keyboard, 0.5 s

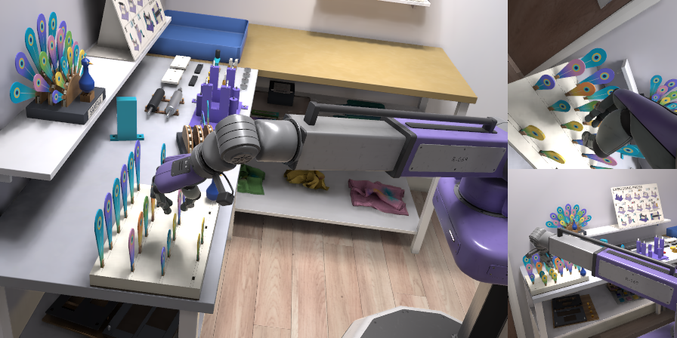R -86 615 865, 3 91 41, -100 4 -1, 15, tips 15 32 122, 24 63 123, 6 62 123, -8 31 79, -18 33 70. Base. Camera 698, 5 51 86, 99 -11 0

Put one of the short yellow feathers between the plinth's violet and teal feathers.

> a1 f33 l1 x9 thumb 0 6 0 index 0 -3 -1 middle 0 -6 0
